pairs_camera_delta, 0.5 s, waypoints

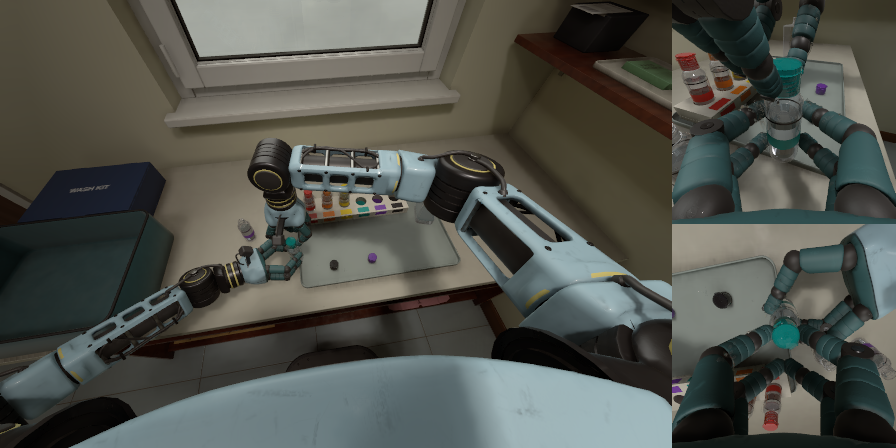R -107 28 553, -1 56 83, -100 0 -1, 18, tips 19 -16 131, 19 19 131, -19 5 127, -19 -5 127. L -110 76 588, 86 -29 42, 48 73 -49, 25, tips 19 20 130, 19 -21 130, -19 -21 130, -19 21 130. Base. Head -8 56. Camera 603, 0 -56 -83

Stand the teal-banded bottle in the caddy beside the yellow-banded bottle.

R: position x=+12 y=+5 z=-3 rotation rx=-0.1 ry=+24.1 rz=+35.7 grip=-15 thumb thumb_x=+0 thumb_y=+20 thumb_z=-9 index index_x=+0 index_y=-30 index_z=-15 middle middle_x=+0 middle_y=-17 middle_z=-10 ring ring_x=+0 ring_y=+17 ring_z=-10 | L: position x=+0 y=+0 z=+0 rotation rx=+0.0 ry=-0.1 rz=+0.1 grip=-15 thumb thumb_x=+0 thumb_y=-13 thumb_z=-4 index index_x=+0 index_y=+24 index_z=-10 middle middle_x=+0 middle_y=+25 middle_z=-10 ring ring_x=+0 ring_y=-25 ring_z=-11 | base forward=+0 left=+0 turn_left=+0.0
